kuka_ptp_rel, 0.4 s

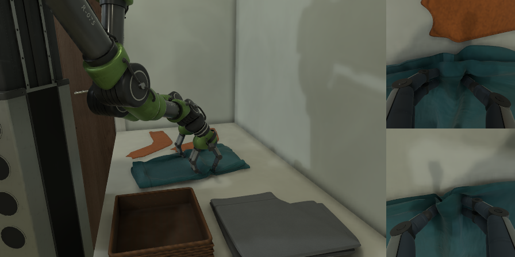R joints -72 30 42 -37 -49 -116, 308 322 19, 0 0 -100, -89 -45 0, 40, tips 0 -29 145, 12 27 146, -12 28 146. L joints 70 -19 103 32 -57 125, 226 486 19, 0 0 -100, 89 45 0, 41, tips 0 30 145, 12 -28 146, -12 -29 146. Torso joints 723. Base. Camera 401 -654 469, -13 95 -28, 99 13 -3

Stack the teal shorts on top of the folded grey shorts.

R: PTP_REL {A1 -0.03, A2 0.17, A3 -0.34, A4 -0.15, A5 -0.08, A6 0.61}
R: GRIP(65.2)
R: SET_thumb({thumb_x 0.0, thumb_y -4.6, thumb_z 0.7})
R: SET_index({index_x 0.0, index_y 5.4, index_z 0.3})
R: SET_middle({middle_x 0.0, middle_y 6.2, middle_z 0.3})
L: GRIP(65.0)
L: SET_thumb({thumb_x 0.0, thumb_y 4.6, thumb_z -0.3})
L: SET_index({index_x 0.0, index_y -4.6, index_z 0.2})
L: SET_middle({middle_x 0.0, middle_y -4.4, middle_z 0.2})
